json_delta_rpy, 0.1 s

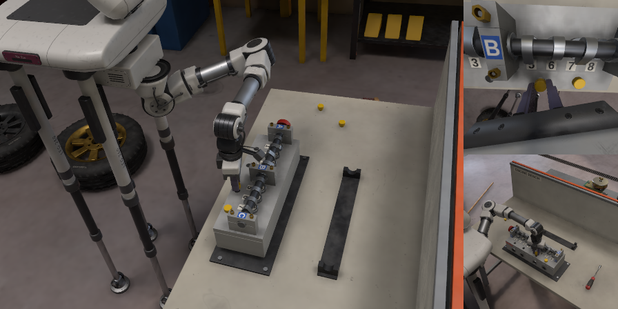R 575 -196 966, 0 0 -100, 26 -97 0, 22. Base. Camera 1005 -1088 1997, -32 66 -68, 93 34 -11

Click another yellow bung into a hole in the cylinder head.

{"arm": {"position": {"x": -0.6, "y": -0.3, "z": -2.2}, "grip": 0.11}}
